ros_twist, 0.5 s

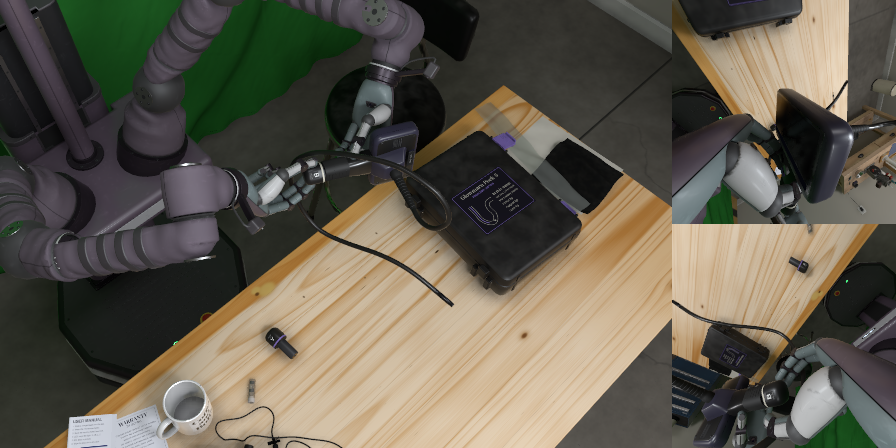R 595 181 425, 10 99 -12, -14 -11 -98, 45, tips 15 12 140, 24 72 141, 6 72 141, -9 32 70, -22 32 63. L 621 265 414, 32 -95 -4, -12 -8 99, 27, tips 19 -22 139, 15 -65 142, 3 -62 141, -12 -50 134, -27 -57 121. Camera 1139 -265 1428, -37 35 -86, 68 73 1

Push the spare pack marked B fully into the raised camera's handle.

right_twist: {linear: {x: 0.003, y: 0.007, z: -0.002}, angular: {x: 0.00, y: 0.00, z: 0.00}}
right_gripper: {position: 0.042}
right_thumb: {thumb_x: 0.000, thumb_y: 0.010, thumb_z: 0.000}
right_index: {index_x: 0.000, index_y: 0.000, index_z: 0.000}
right_middle: {middle_x: 0.000, middle_y: 0.000, middle_z: 0.000}
right_ring: {ring_x: 0.000, ring_y: 0.000, ring_z: 0.000}
right_little: {little_x: 0.000, little_y: 0.000, little_z: 0.000}
left_twist: {linear: {x: 0.000, y: 0.000, z: 0.000}, angular: {x: 0.00, y: 0.00, z: 0.00}}
left_gripper: {position: 0.013}
left_thumb: {thumb_x: 0.005, thumb_y: -0.001, thumb_z: 0.002}
left_index: {index_x: -0.002, index_y: 0.003, index_z: -0.003}
left_middle: {middle_x: 0.000, middle_y: 0.000, middle_z: 0.000}
left_ring: {ring_x: 0.000, ring_y: 0.000, ring_z: 0.000}
left_little: {little_x: 0.000, little_y: 0.000, little_z: 0.000}
